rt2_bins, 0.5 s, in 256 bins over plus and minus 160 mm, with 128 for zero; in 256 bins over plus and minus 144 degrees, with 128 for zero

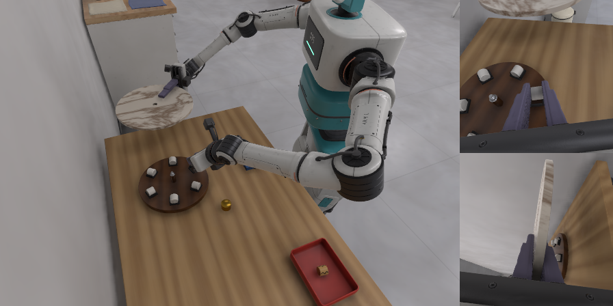R 661 -53 133, 34 94 1, 0 1 -100, 10. L 527 216 74, 46 -56 -69, -76 -65 2, 21. Base. Camera 423 869 746, -1 -71 -71, -100 2 0

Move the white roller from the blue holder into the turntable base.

0 128 128 128 128 128 128 245 130 129 118 128 127 127 254 128 128 128
